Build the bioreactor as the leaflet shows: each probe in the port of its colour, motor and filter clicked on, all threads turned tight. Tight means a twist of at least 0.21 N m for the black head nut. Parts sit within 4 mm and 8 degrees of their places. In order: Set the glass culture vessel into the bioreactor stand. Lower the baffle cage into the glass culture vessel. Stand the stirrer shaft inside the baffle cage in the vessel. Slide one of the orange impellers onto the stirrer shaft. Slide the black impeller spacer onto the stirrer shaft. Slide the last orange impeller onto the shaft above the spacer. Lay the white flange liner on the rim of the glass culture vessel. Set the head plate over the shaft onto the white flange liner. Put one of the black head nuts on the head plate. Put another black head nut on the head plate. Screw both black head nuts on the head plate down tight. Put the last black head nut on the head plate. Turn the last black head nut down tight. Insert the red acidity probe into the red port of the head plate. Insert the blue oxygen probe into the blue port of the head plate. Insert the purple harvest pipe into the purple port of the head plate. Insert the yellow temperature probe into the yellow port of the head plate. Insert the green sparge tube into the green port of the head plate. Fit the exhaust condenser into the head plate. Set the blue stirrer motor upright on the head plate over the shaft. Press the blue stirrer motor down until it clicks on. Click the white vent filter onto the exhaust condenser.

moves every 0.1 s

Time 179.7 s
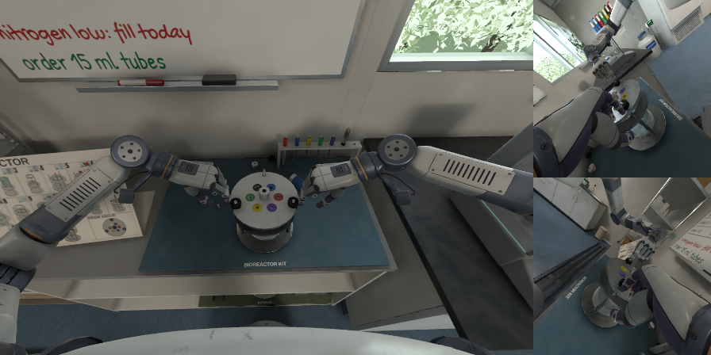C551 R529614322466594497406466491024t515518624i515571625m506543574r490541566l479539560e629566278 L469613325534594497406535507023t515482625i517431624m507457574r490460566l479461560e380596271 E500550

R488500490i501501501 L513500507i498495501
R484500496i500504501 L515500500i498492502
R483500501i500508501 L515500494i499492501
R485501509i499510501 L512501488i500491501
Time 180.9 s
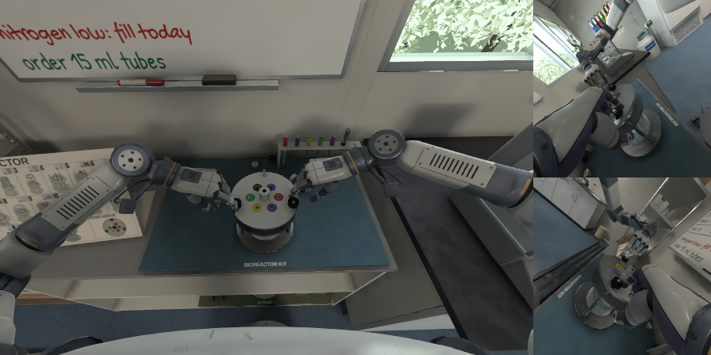C550 R526614328466594497406466491029t515518624i513582625m506543574r490541566l479539560e626568282 L471614319534594497406534507030t515482625i518418626m507457574r490460566l479461560e378596268 E500550

Ri502489499 Li498512499
R501501497i502491500 Li497509499
Li498504499
Li498500500
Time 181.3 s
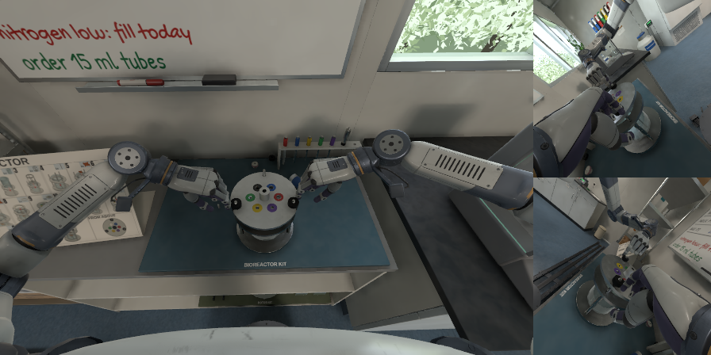C551 R528614327466594497406466492025t515518624i514573625m506543574r490541566l479539560e627568281 L469614320534594497406534507023t515482625i516431625m507457574r490460566l479461560e378595268 E500550

Li499497500
R501500496i500502500e502497498 L498500503i499495501
R504500492i500504500e505495494 L497500509i500494501
R504500487i500505500 L498500514i500493501
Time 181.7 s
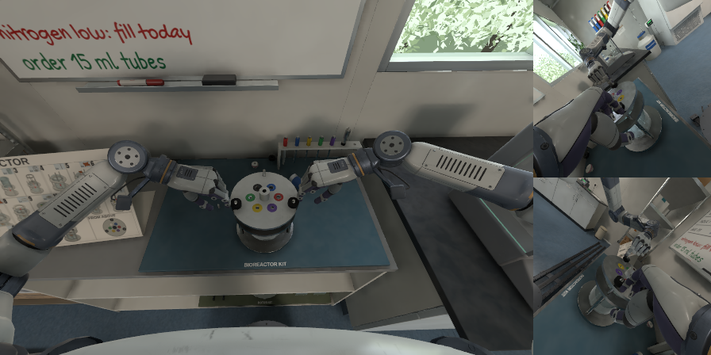C551 R528614327466594497406466491023t515519624i515570625m506543574r490541566l479539560e628567280 L469614321534594497406534507024t515482625i515429625m507457574r490460566l479461560e378595269 E500550

R501500484i500506501 L503500515
R495500485i500506501 L508500513i499494501
R489500488i500507501 L513500510i499493501
R485501493i500508501 L516501504i498491501
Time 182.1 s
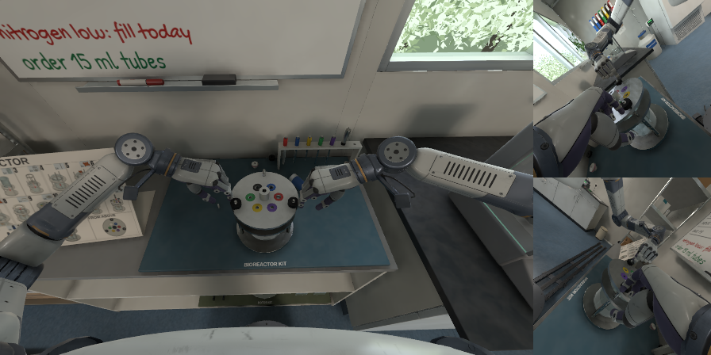C550 R528614321466594496406466491023t515519624i516570625m506543574r490541566l479539560e629566278 L470614327534594497406534507024t515482625i515428625m507457574r490460566l479461560e381597273 E500550

R482501499i499511501 L517501497i499491500
R484501506i498511501 L514501491i499492500
R486500513i498510500 L511500486
R493500518i498507500 L504500484i501497500
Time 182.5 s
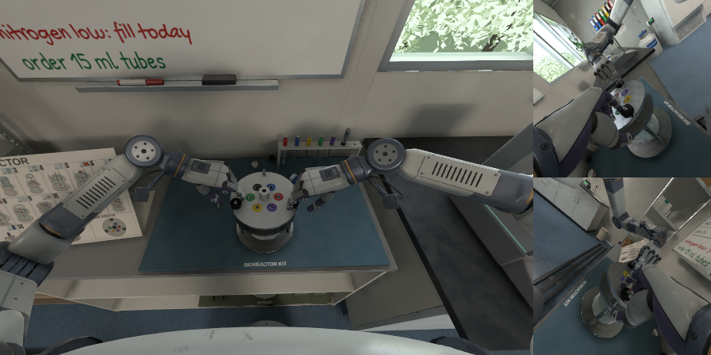C550 R522614321466594496406466490028t515519624i516580626m506543574r490541566l479539560e626567282 L476614325534594498406534507029t515482625i513420626m507457574r490460566l479461560e383598274 E500550

R499499518i498502500 L499501483i502500500
R506500515i499498500 L492500485i502503500
R510500511i499496500 L488500488i501506500
R514500507i500494499e504497495 L484500495i501508500
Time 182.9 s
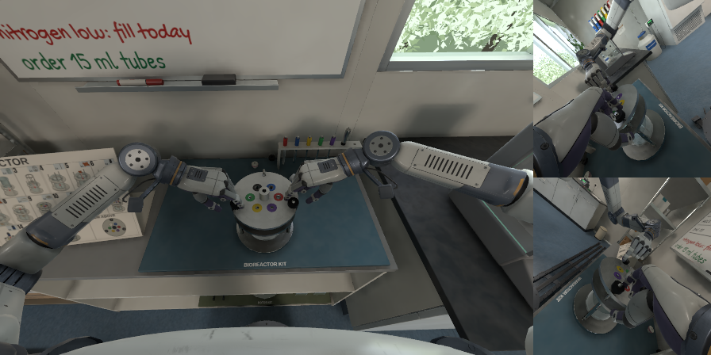C551 R522614327466594496406466491030t515518624i514583626m506543574r490541566l479539560e624568284 L474614320534594497406534507031t515482625i515416626m507457574r490460566l479461560e380597270 E500550

R515500501i501493499e507496491 L483500502i501510499
R515501495i502491499e509495488 L484500509i500512499
R512501488i502490500 L488501515i499513499
R507501483i502491500 L494501520i497513499
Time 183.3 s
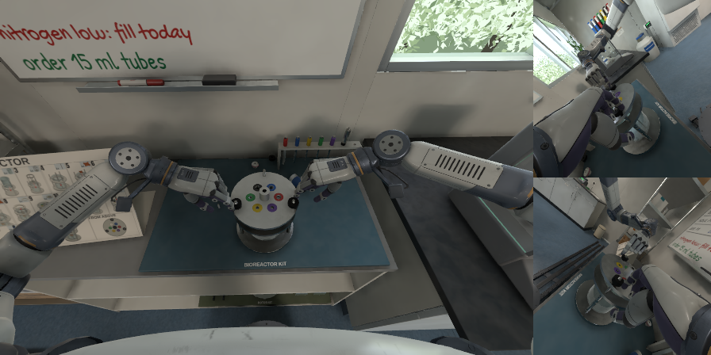C550 R528614328466594498406466492028t515518624i513580625m506543574r490541566l479539560e627567280 L469614320534594496407535508029t515482625i519419626m507457574r490460566l479461560e378596268 E500550

R500502479i502493500 L501501521i496508499
R494503483i502498500 L508501515i498500500
R489500488i501501500 L512500510i499496501
R486500493i500504501 L515500504i500494501
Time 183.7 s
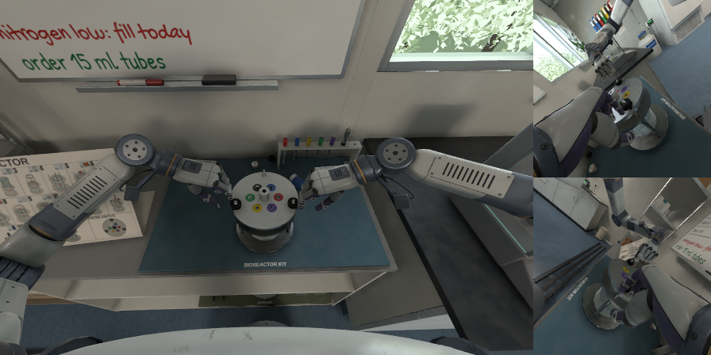C551 R527614321466594497406466491022t515519624i516568624m506543574r490541566l479539560e629567278 L471614327534594497406534507023t515482625i515430625m507457574r490460566l479461560e382597273 E500550

R483500498i499507501 L515500498i500494501
R484501505i498511502 L514500491i500492501
R486501513i498512501 L511501486i500492501e497499497
R492500518i497511501 L506501481i501493500
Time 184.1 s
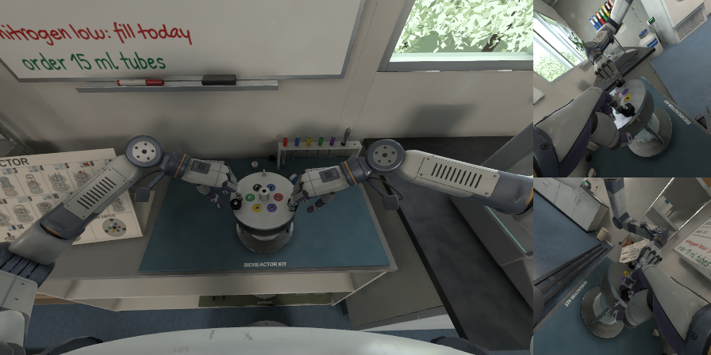C551 R522615321466594495406466490026t515519624i517576626m506543574r490541566l479539560e626568282 L476614325534594498406534506027t515482625i514422626m507457574r490460566l479461560e383598274 E500550

R499499520i497505500 L498500482
R506499519i497500500 L492500484i502502500
R511500518i499497500 L487500489i502505500
R505500512i500495500 L484500495i502508500
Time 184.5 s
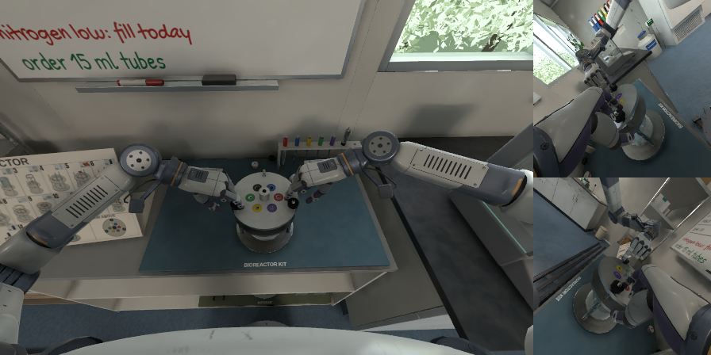C551 R522615327466594496406466491029t515519624i513582626m506543574r490541566l479539560e624569284 L475614320534594497406534507030t515482625i515417626m507457574r490460566l479461560e380597270 E500550

R492500503i501494500e495499507 L482500501i501510499
R483500492e496496507 L483500508i500511499
R483500483 L486500515i499512499
R491500482 L492500521i498510499
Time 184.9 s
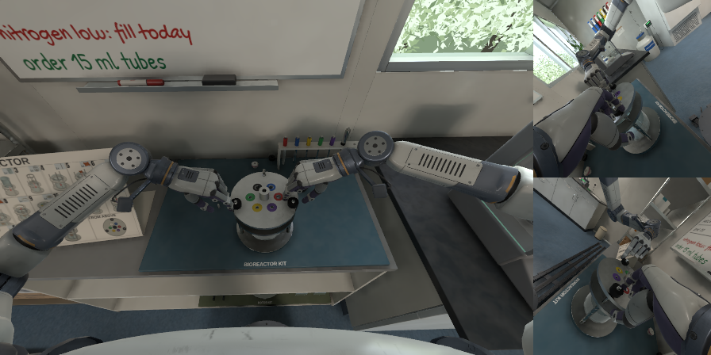C550 R519614326466594496406466491026t515518624i514576626m506543574r490541566l479539560e623568287 L469614321534594497406534508026t515482625i518426625m507457574r490460566l479461560e378595269 E500550

R497501490i501499500 L498500524i498505499
R501501497 L507501521i498498500
L514500517i499496501
L520500508i499495501
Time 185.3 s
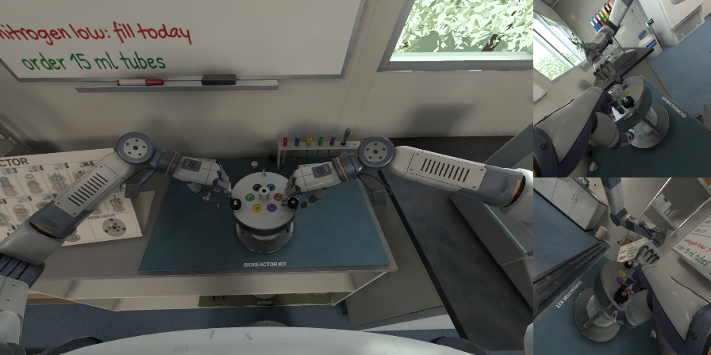C551 R518614323466594496406466491026t515518624i515576626m506543574r490541566l479539560e624567285 L469614328534594497406534507024t515482625i516429625m507457574r490460566l479461560e382597274 E500550

L523500498
L521500488
L516499480
L508500480
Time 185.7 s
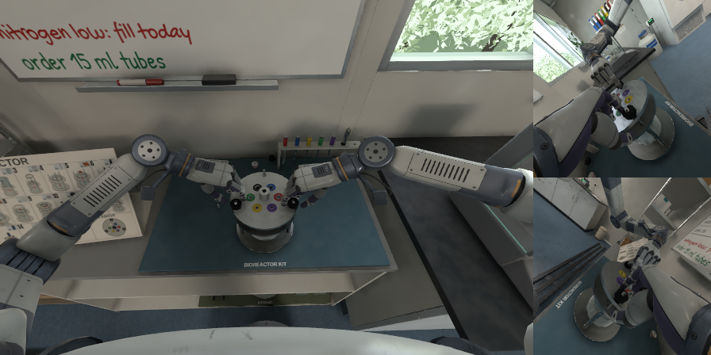C551 R518614323466594496406466491026t515519624i515576626m506543574r490541566l479539560e624568285 L478614326534594497406534507026t515482625i515425626m507457574r490460566l479461560e385599276 E500550

L503500488
L500500496
hold
hold
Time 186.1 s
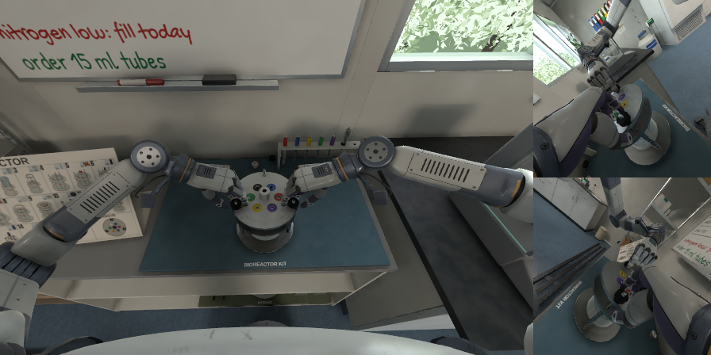C551 R518614323466594496406466491026t515519624i515576626m506543574r490541566l479539560e624568285 L479614323534594497406534507026t515482625i515425626m507457574r490460566l479461560e384599274 E500550

hold
hold
hold
L499500499
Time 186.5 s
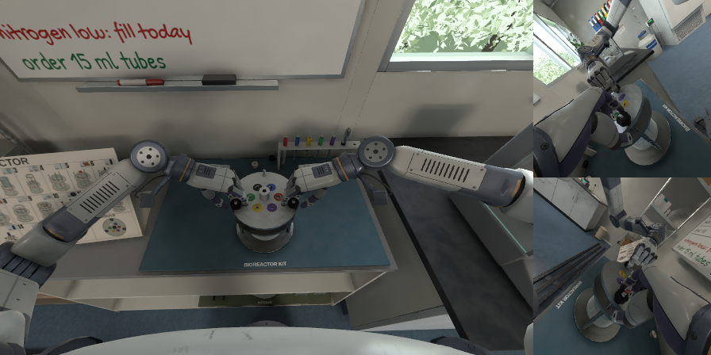C551 R518614323466594496406466491026t515519624i515576626m506543574r490541566l479539560e624568285 L479614323534594497406534507026t515482625i515425626m507457574r490460566l479461560e384599275 E500550

L493500494
L486500490
L481500489
L481500492
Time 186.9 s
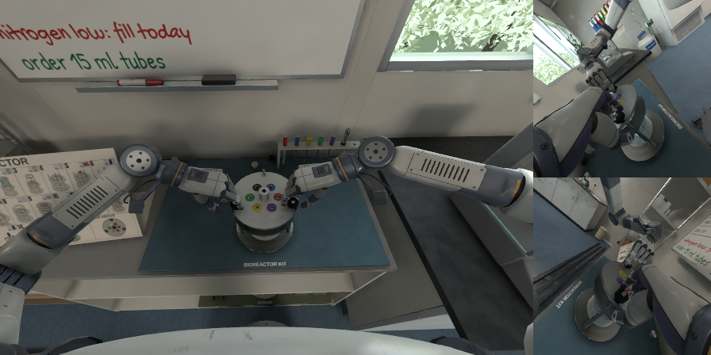C551 R518614323466594496406466491026t515519624i515576626m506543574r490541566l479539560e624568285 L475614320534594497406534507029t515482625i515420626m507457574r490460566l479461560e380597270 E500550

L482500499i501506500
L483500506i500508499
L487500513i500509499
L490500518i498509499
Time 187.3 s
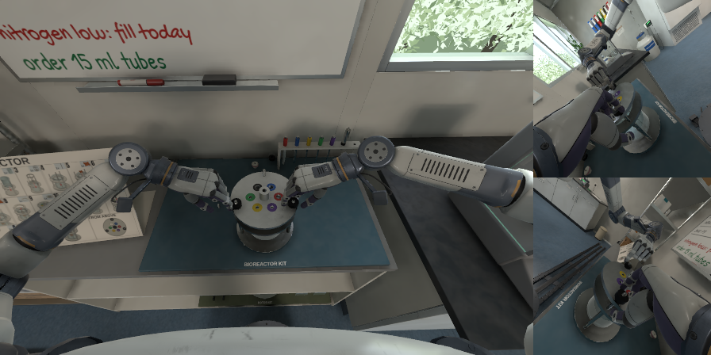C550 R518614323466594497406466491026t515519624i515576626m506543574r490541566l479539560e624568286 L469614321534594497406534508025t515482625i517427625m507457574r490460566l479461560e378596268 E500550

L496501523i498505499
L502501524500500500500i498500500
L510500519i500497500
L517499513i500496501
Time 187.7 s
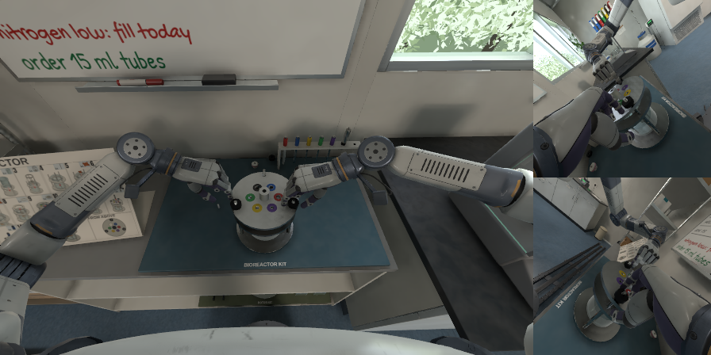C551 R518614323466594496406466491026t515519624i515576626m506543574r490541566l479539560e624567285 L469614328534594497406535508024t515482625i515428625m507457574r490460566l479461560e381597273 E500550

L522499503
L524500494i500498500
L519500483e500501498
L512500479
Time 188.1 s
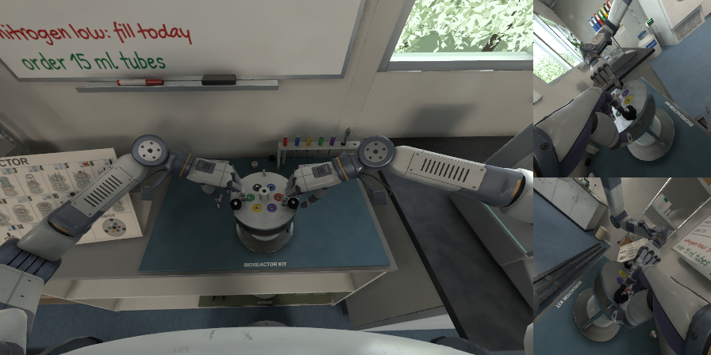C551 R518614323466594496406466491026t515519624i515576626m506543574r490541566l479539560e624568285 L478614327534594497406534508026t515482625i515425625m507457574r490460566l479461560e385599276 E500550

L505500483
hold
L500500499
hold
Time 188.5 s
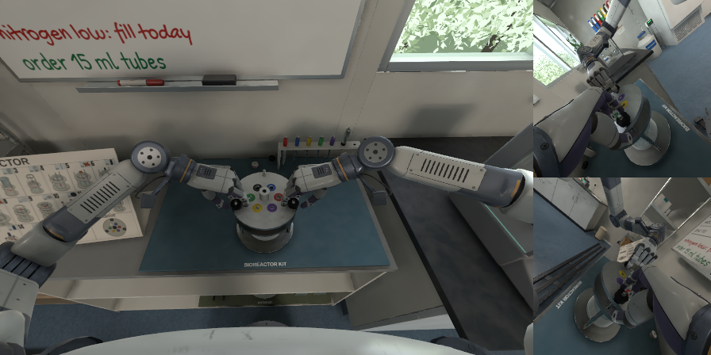C550 R518615323466594496406466491026t515519624i515576626m506543574r490541566l479539560e624568285 L479614323534594497406534507026t515482625i515425625m507457574r490460566l479461560e384599275 E500550

hold
R498498499502496494500t500503500i500496499 L501499500500496506500t500497500i500502500
R497497499503492488500t501510499i501489498m500500498r500500498l500500499 L502497500500492513500t501490498i501509499m500500499r500500499l500500498
R495496500504489483500t500504499i500495499m500500499r499500500l500501500 L504496500500490517500t500496499i500503500m500500501r500500501l501500500
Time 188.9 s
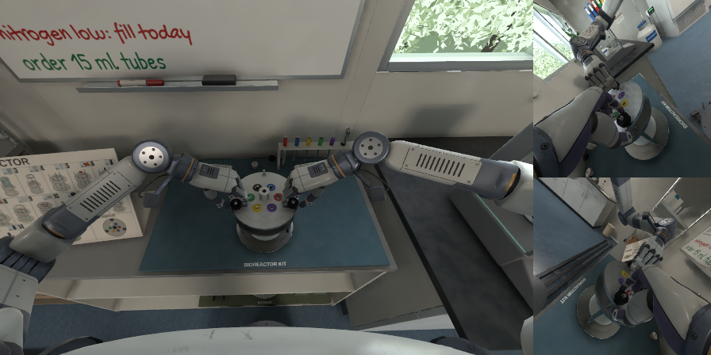C550 R518614323476597497404475484017t516524624i516569625m506543573r490541565l479539559e622566288 L479614323524597499403524501018t516476624i516430625m507457573r490460565l478461559e384597277 E500550

R496496501503490483500t501511498i501490498m500500498r500500498l500500498 L503496500499490517500t501489498i501510498m500500499r500500499l500500498
R496496500504490482500t499497501i499503501m500500501r500500501l500500501 L504496500499490518500t499503501i499498501m500500501r500500501l500500501
R497496500504487484500 L503496500499487517500
R499497500504471489500t499494501i499505501l500500501e473490526 L502497500499477511500t499506501i499496501
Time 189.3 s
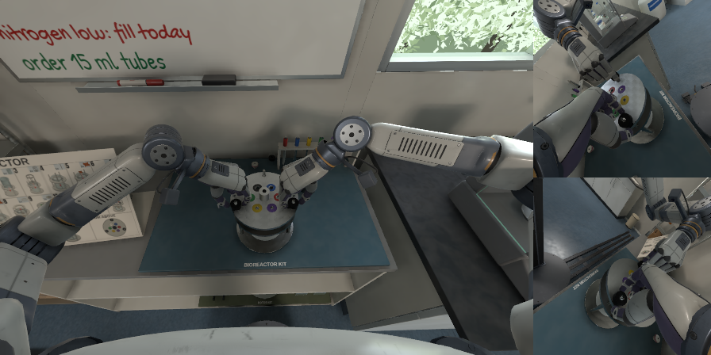C551 R518613323496600499404496471018t515524624i515570625m506543574r490541566l479539559e614560297 L479613323504600500401504489018t515476624i515429626m507457574r490460566l478461559e387593284 E500550

R500499500502453495500t500497500 L501499500500466505500i500499500
R499500500500441499500t500499500i500501500 L500500500500459501500t500501500
R498500500499441500500i500499500e456503529 L500500500500460499500
R499499500499459500500i500499500 L500500500500473499500
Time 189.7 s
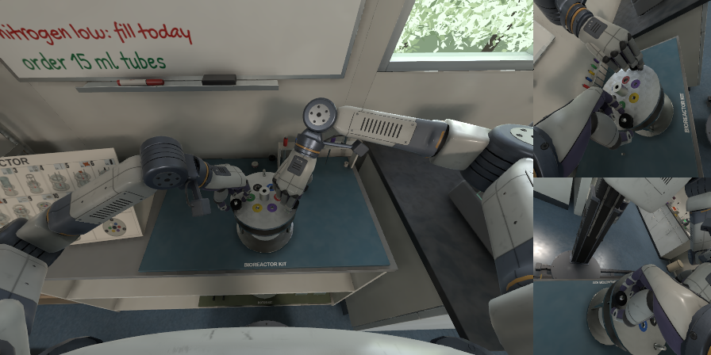C551 R518613323500600500443500418022t515521625i515572626m506543574r490541566l479539560e600560308 L480612323500600500417500444021t515479624i515428626m507457574r490460566l478461560e387593284 E500550

L500499500500488499500
R501500499500496500500
Rt500506500i500495500 Lt500495500i500506500
R500501500 L500501500
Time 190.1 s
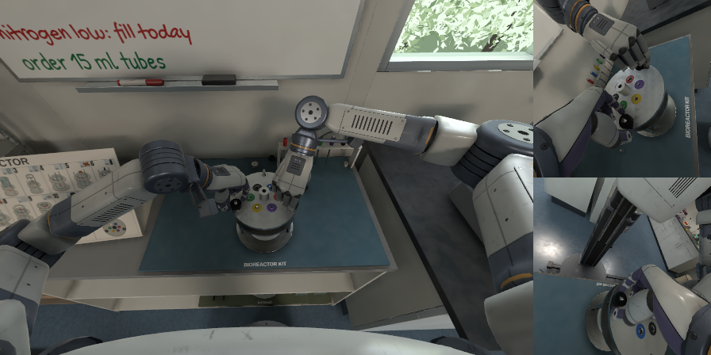C550 R518612323500600500458500409017t515524625i515570626m506543574r490541566l479539560e596559311 L480612323501600500423501436018t515476624i515431626m507457574r490460566l478461560e387594284 E500550

Rt500506500i500494500 Lt500495500i500506500
Rt500505500i500494500 Lt500496500i500506500
Rt500501500i500498500 Lt500500499i500502500
Rt501509497i501491497m500500499r500500499l500500499 Lt500493498i501510497m500500499r500500499l501500499
Rt501517495i502484495m500500497r500500497l501500497 Lt501485496i502517494m500500497r500500497l501500497
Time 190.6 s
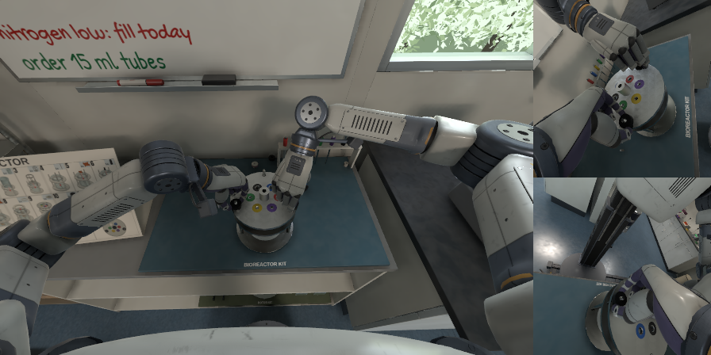C551 R518613323500600500458500409012t515528624i515566625m506543574r490541566l478539559e596560311 L480612323501600500423501436013t515473624i515435626m507457574r490460566l479461559e387594283 E500550

Rt502522493i503479493 Lt502479494i504522492
Ri503479493m500500497r500500497l501501497 Li504520493m500500497r500500497l501500497
Rt502521493i504478492m500500497r500500497l501500497 Lt502479494i504521493m500500497r500500497l501500497
R500500500500504500500i504479493m500500497l500500498 L500500499500503500500m500500497r500500497
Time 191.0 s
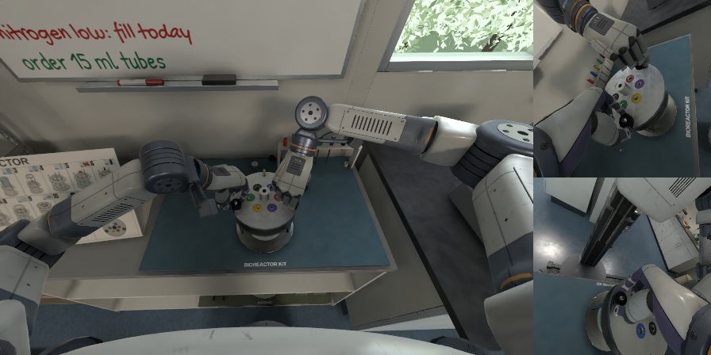C551 R518613323500600500458500409011t515529624i515566625m507543570r490541562l479540556e596560311 L480612323501600500423501436011t515472624i517435625m507457570r490460562l479461556e387594283 E500550

R500500500500522500500m500500497r500500497l500500498 L500500499500521501500t502480494i502521492m500500497r500500497l500500498
R500500500500543500500e533497480 L500500499500541501500m500500497r500500497l500500498
R501500500500556500500m500500497r500500497l500501498 L501500499500553501500
R501500500500560500500 L500500500500554500500m500500497r500499498l500499498
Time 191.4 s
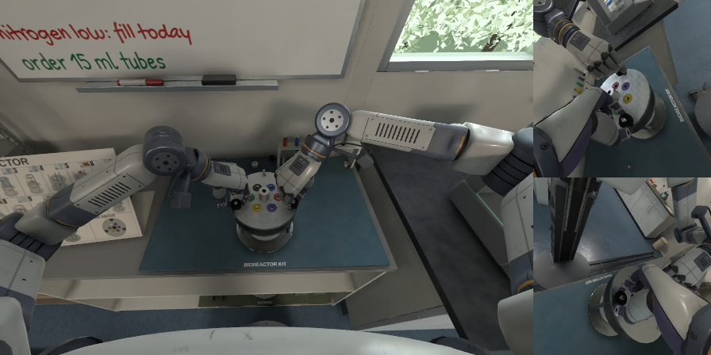C551 R517613323500600500422500437010t514529624i517566626m507543567r491540559l479540553e606559305 L479613323499600500404499473011t515471624i516435625m507457567r490460559l479461553e386591285 E500550

R500500500500557500500m500500497r499501498l500501498 L500500500500537499500
R500500500501553501500e528487475 L500500500500517499500
R500500500501549501500 L499500499m500499498r499499499l500499499e502502500
R500500500501546500500t504520494m500501499r500501499l500501499
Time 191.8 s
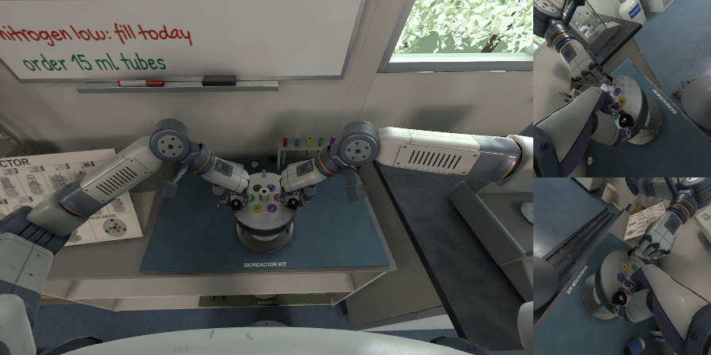C550 R518613323500600500401500511010t514529624i517566626m507543564r490541557l478541552e617555295 L480613323501600501400500505011t515471624i516435625m507456564r490459557l479459552e389590289 E500550

R500500500500542500500t504517495i501481494e507502491 Lt501484495i502519494
R500500501500531500500t501507498i500492498 Lt501493498i501508498m500500501
Rt499500500i500501500m500499501r500499501l500499501 Lt500501500i500499500m500501501r501501501l500501501
Rt499498500i501503500 Lt501503500i501497500
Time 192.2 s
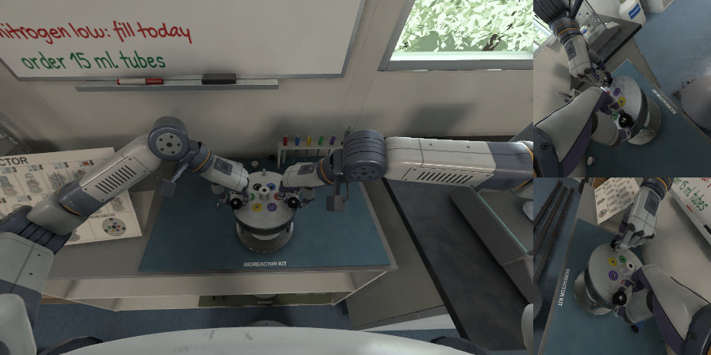C551 R518612323500600500410500544013t515528624i517567626m507544564r490541557l478541552e619555293 L480612323500600501400500505013t515473624i515433626m507456564r490459557l478459552e389590289 E500550

Rt499496500i501505500 Lt501505500i501496500
hold
Rt500496500i500502500
Ri499500500m500500505r500500503l500500502 Lt500501500m500500505r500500502l501501502
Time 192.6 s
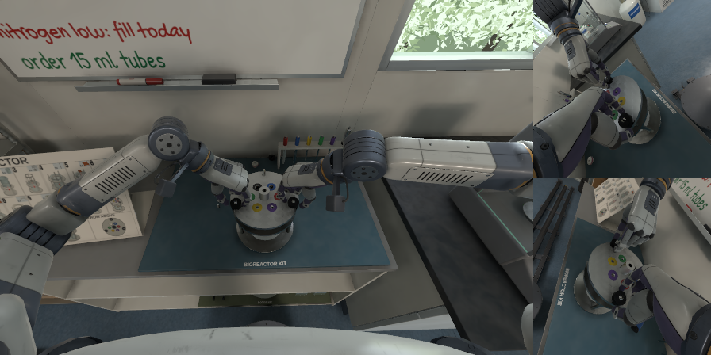C551 R518612323500600500410500544019t514524624i517571626m507543564r490541558l478541552e619555293 L480612323500600500400500505019t516477624i516429626m507457564r491460558l478460552e389590289 E500550

Rt501498500i498500500m500500506r500499504l501499503 L500499500500499500500i499499500m500500506r499499505l501502503
R500500499500488500500m500500506 L500500500500488500500t499501501m500500506l500501505
R500499500500472500500m500500505r500500505l501498503 L500500500500474500500m499500505r500501503l500500504
R500499500500460500500m500500504l501498503e492498508 L500500500500463500500m499500504r500501503l500500502
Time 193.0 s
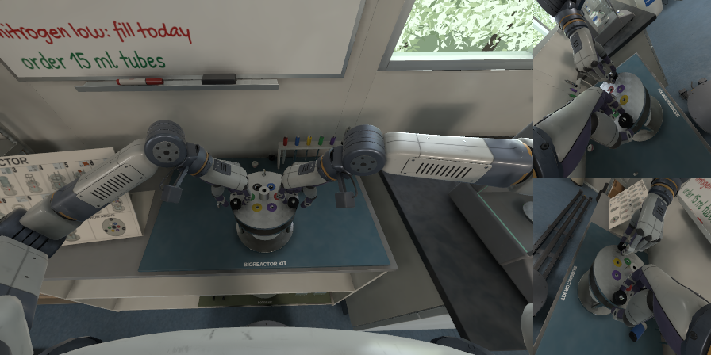C551 R518612323500600500403500523020t515522624i515571626m507543572r490540563l479539556e619554293 L479612323500600500401500484020t515478625i515428626m506457572r490460563l478461557e387591287 E500550

R499499501500455500500 L500499500500458500500m500500502r500500502l501500502
R499500500500452500500r500500502l500500502 L500500500500455499500m500499502r500500502
R500501500500448500500 L501500500500464499500
R500500500500443500500 L501500500500480499500r500500501l500500501
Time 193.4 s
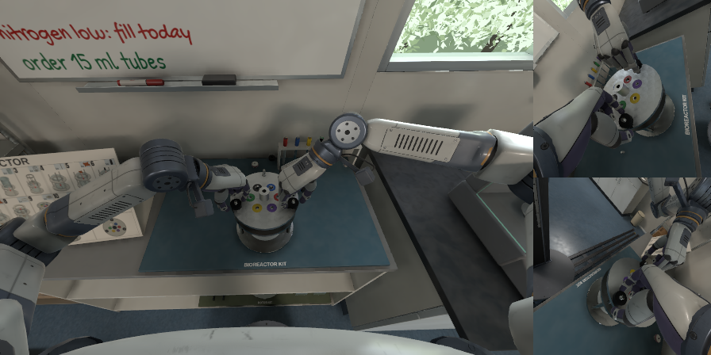C550 R518613323500600501408501460020t515522624i515572626m507543574r490540566l479538559e613558299 L480612323500600500422501438021t515478625i515428626m506456574r490460565l479461559e386593284 E500550

R500500500500440500500l500501501
R499500500500440500500
R499500500500454500500e465500522
R499500500500475500500
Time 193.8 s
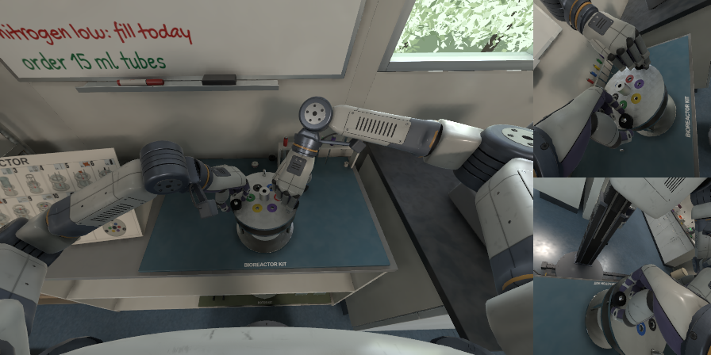C551 R518612323499600500455500411020t515522624i515572626m507543574r490540566l479539559e598561309 L480613323501600500423501436021t515478625i515428626m506456574r490460566l479461559e387593284 E500550

R501500500 L500499500
Rt500501500i499498500 Lt500497500i500502500
Rt500505500i499494500 Lt500493500i500506500
Ri500494500
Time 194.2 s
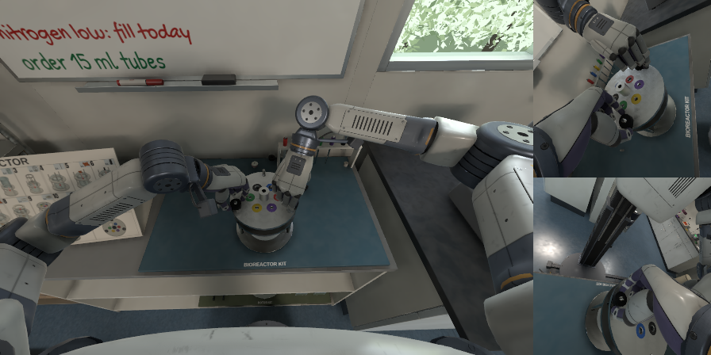C551 R518612323499600500457500410016t515525624i515568626m507543574r490540566l479539559e596560311 L480612323501600500423501436015t515474625i515431626m506456574r490460566l479461559e386593284 E500550

Rt500504500i500493500 Lt500494500i500506500
Rt500504500i500498499 L500501500t500499499i500506500
Rt500504499i501493498 Lt500494498i501506498
Rt501513497i502486496m500500498r500500498l500500498 Lt501485496i502514496m500500497r500499498l500499498
